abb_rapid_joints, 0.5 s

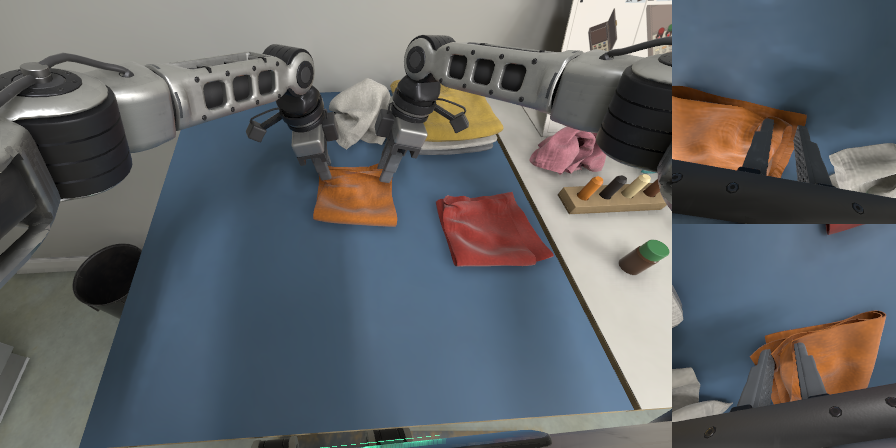R joints 77 22 -96 52 102 -74 -58, 548 -140 88, -12 23 -97, -99 7 14, 24. L joints 78 -2 -102 39 100 -63 -55, 567 -25 88, 4 -23 -97, 100 -6 6, 24. Torso joints 443. Base. Head -5 55. Camera 112 -6 545, 57 -5 -82, -9 -100 0
T_ROB_R: MoveAbsJ [76.8,21.6,-95.9,51.9,102.2,-73.6,-58.3], vmax, fine, tool0;
T_ROB_R: g_MoveTo 23.9;
T_ROB_L: MoveAbsJ [78.2,-1.7,-101.9,39.4,100.4,-63.0,-55.3], vmax, fine, tool0;
T_ROB_L: g_MoveTo 24.0;
Set_torso [442.9];
Set_base [0.0,0.0,0.0];
Set_head [-5.0,54.9];

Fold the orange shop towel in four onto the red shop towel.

T_ROB_R: MoveAbsJ [78.7,22.8,-95.1,54.1,99.9,-71.3,-57.3], vmax, fine, tool0;
T_ROB_R: g_MoveTo 27.9;
T_ROB_L: MoveAbsJ [80.5,-0.3,-102.3,43.0,97.4,-60.2,-52.6], vmax, fine, tool0;
T_ROB_L: g_MoveTo 28.0;
Set_base [-0.2,0.0,0.0];
